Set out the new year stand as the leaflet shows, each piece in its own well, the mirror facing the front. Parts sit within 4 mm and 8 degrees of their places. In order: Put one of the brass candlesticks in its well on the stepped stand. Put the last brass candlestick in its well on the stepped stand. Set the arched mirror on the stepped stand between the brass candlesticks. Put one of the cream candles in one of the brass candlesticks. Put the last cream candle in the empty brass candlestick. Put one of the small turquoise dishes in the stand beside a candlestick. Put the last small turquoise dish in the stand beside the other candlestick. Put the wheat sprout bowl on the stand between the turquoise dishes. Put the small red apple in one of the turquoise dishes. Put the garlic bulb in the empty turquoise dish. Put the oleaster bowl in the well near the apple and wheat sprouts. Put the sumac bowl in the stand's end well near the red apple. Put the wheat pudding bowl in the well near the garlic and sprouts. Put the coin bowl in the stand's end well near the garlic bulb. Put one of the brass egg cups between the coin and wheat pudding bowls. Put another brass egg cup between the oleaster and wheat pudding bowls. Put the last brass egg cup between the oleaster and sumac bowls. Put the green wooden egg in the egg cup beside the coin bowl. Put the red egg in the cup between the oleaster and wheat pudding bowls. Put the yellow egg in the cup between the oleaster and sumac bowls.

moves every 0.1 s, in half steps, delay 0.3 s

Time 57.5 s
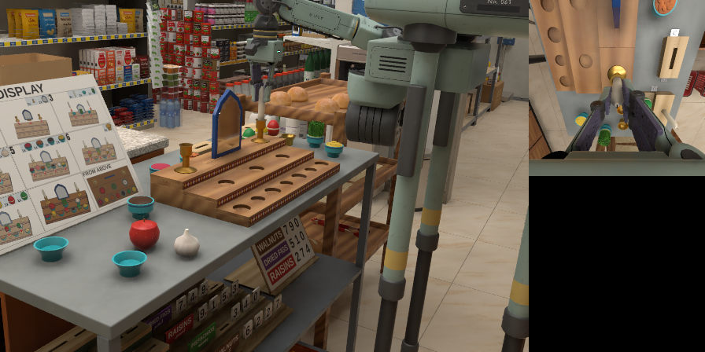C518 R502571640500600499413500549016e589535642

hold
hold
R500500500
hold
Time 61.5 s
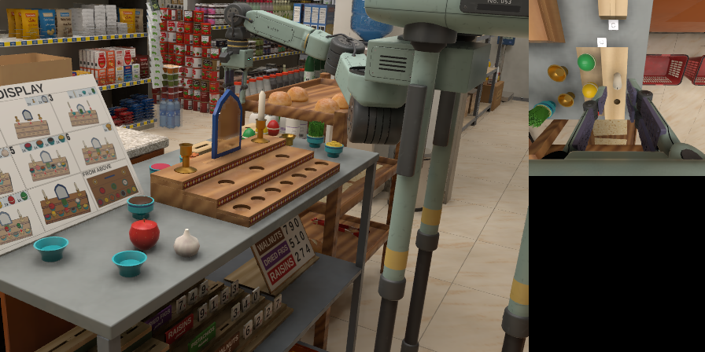C518 R482582694500600500413500549032e557543648

R500560500
R500554500
R500536500
R500520500
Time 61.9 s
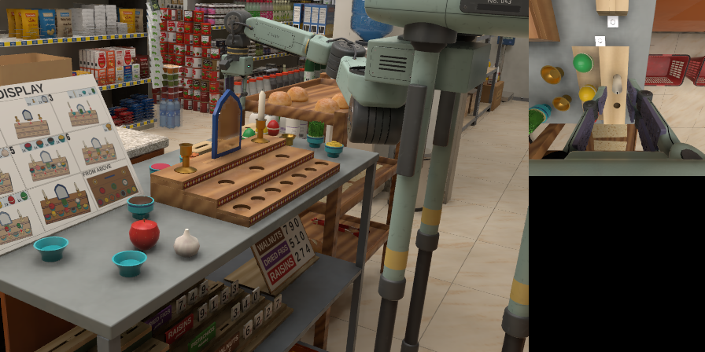C518 R482589694500600500413500549032e558546649

R500514500
hold
hold
hold
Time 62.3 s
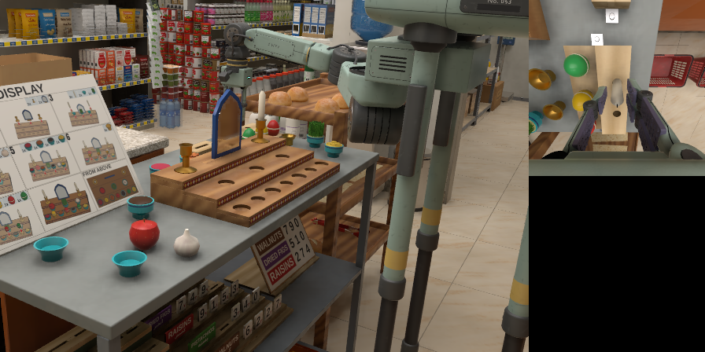C518 R482597695500600500413500549032e559550650

R500500500500500500479
hold
hold
hold
hold
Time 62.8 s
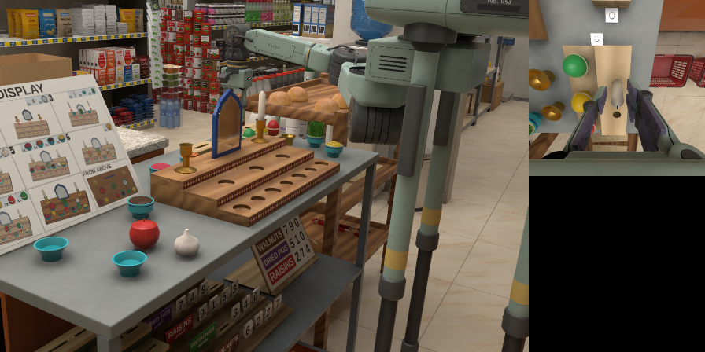C518 R482597695500600500413500549031e560550650

hold
hold
R500500500500500500494
R500494500
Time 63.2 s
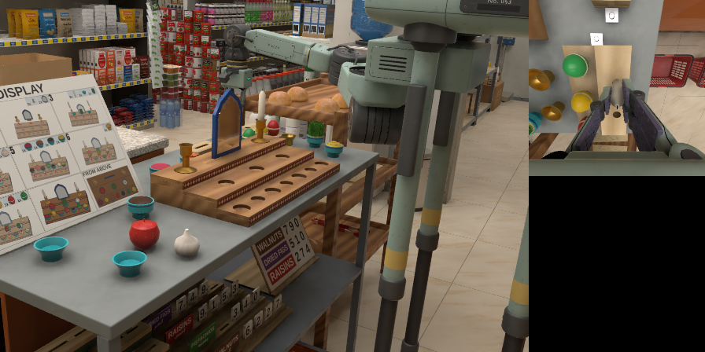C518 R482597695500600500413500549016e559550650

R500482500
R501468497
R498460492
R495460476500502500500
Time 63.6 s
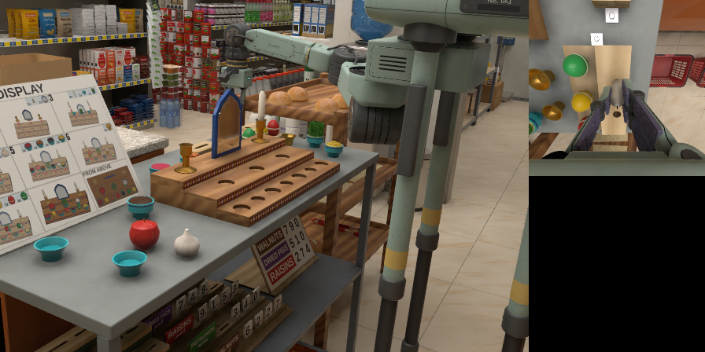C518 R482596695500600500413500549016e559550650

R492466449498506501500
R488470426499510498500
R484472408499510498500
R482472398500512500500
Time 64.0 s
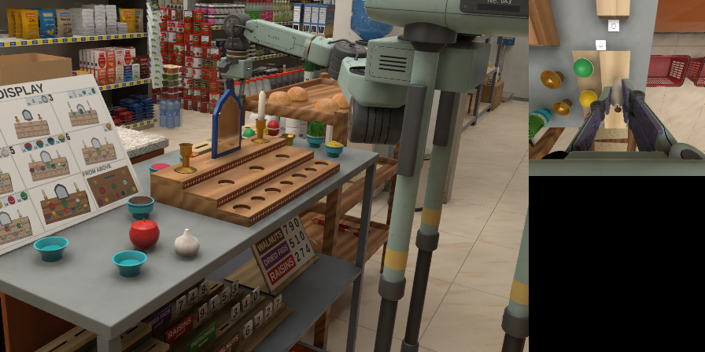C518 R481589691500600501414500550016e559546649

R484472393498512501500
R482472394497512499500
R481474392497512499500
R481474390497514499500
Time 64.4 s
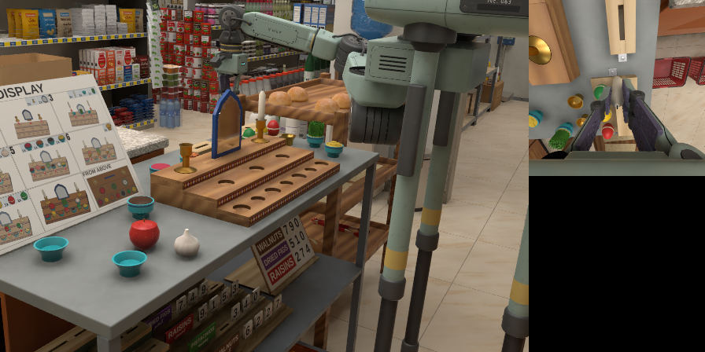C518 R478583671500600502418499557016e563542648

R482474394498514501500
R481474392498512501500
R481474392498512501500
R481476392497512499500
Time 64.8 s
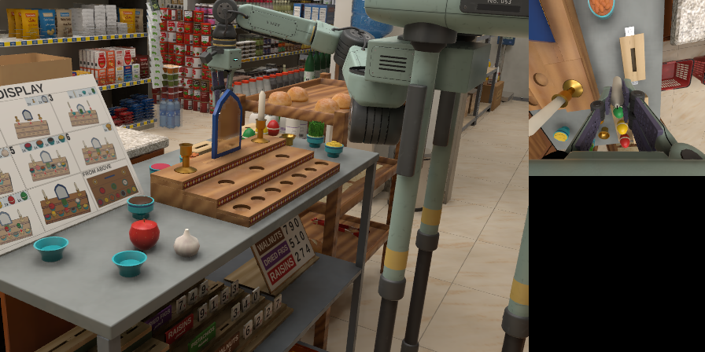C518 R475577649501600501424500565016e563537647

R481476390497512499500
R482476394498512501500
R481474392498512501500
R482476394498512501500e448482482
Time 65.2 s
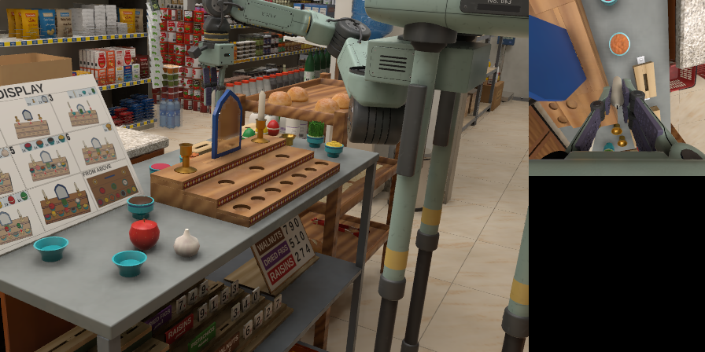C518 R471572626501600501430500571016e558531644

R482478394500512500500e440494484
R482478394498514501500e437492478
R481478392497514499500e427498476
R482480394499512498500e427492470
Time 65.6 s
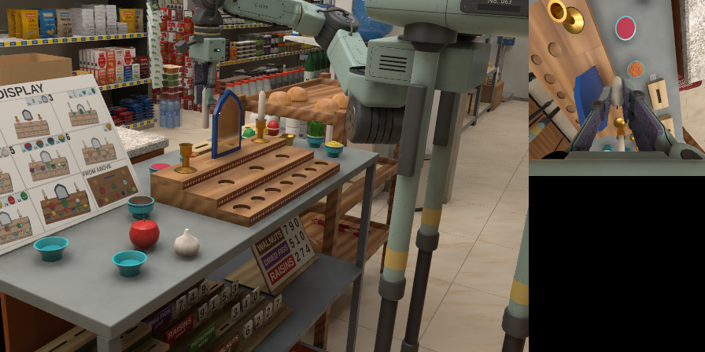C518 R467567603500600501436499577016e549525640

R480482395500512500500e425494466
R484486402500510500500e427500465
R487494418498508501500e444500469
R491506447498506501500e469496479
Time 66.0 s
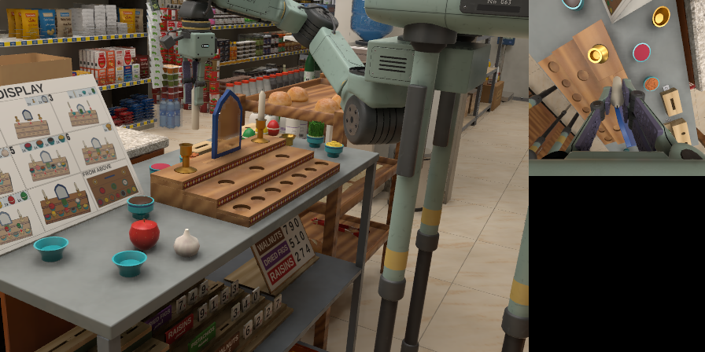C518 R463562580501600501444500583016e534524635

R495516476e488502492
R500520496e497508503
R499516503
hold
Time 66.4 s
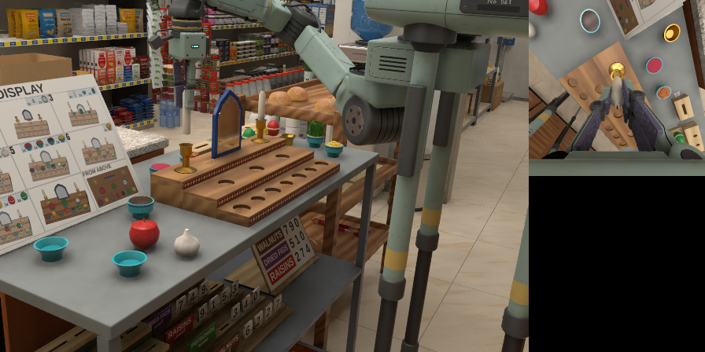C518 R461562565500600500449500586016e522523628

R500502500
hold
hold
R501512502
